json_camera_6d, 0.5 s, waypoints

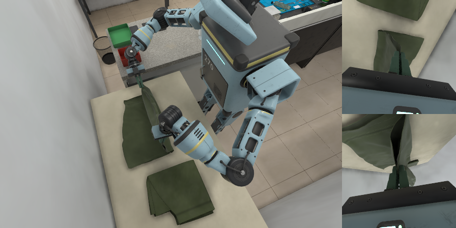R -190 -180 1128, 30 94 17, 95 -31 4, 4. L -43 122 836, -19 53 82, -91 21 -35, 3. Base. Camera 1041, -3 -48 -88
{"right": {"position": [-0.190, -0.180, 1.128], "rotation": [-0.088, -0.149, 0.985, 0.951, -0.306, 0.039], "gripper": 0.004}, "left": {"position": [-0.043, 0.122, 0.836], "rotation": [0.356, 0.820, -0.448, -0.914, 0.207, -0.348], "gripper": 0.003}, "base": [0.000, 0.000, 0.000]}

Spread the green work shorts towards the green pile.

{"right": {"position": [-0.227, -0.154, 1.149], "rotation": [0.190, -0.328, 0.926, 0.947, -0.186, -0.260], "gripper": 0.006}, "left": {"position": [-0.098, 0.159, 0.865], "rotation": [0.355, 0.820, -0.450, -0.903, 0.175, -0.393], "gripper": 0.005}, "base": [0.000, 0.000, 0.000]}
